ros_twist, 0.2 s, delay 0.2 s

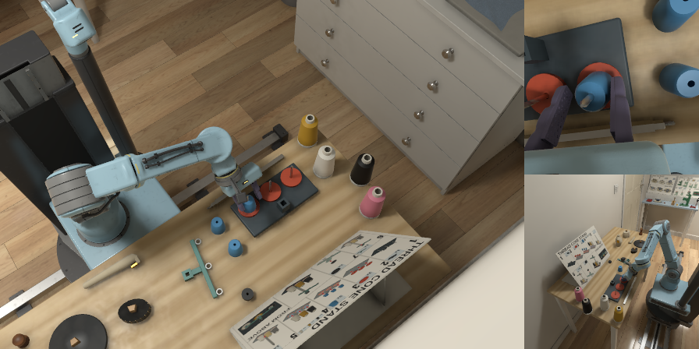R 392 315 56, 53 -1 -85, 0 -100 1, 45. Base. Camera 846 40 1228, -37 28 -88, 61 79 -1

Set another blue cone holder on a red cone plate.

twist: {linear: {x: -0.020, y: -0.085, z: 0.125}, angular: {x: 0.00, y: -0.11, z: 0.00}}
gripper: {position: 0.054}
cmd_vel: {linear: {x: 0.000, y: 0.000}, angular: {z: 0.00}}
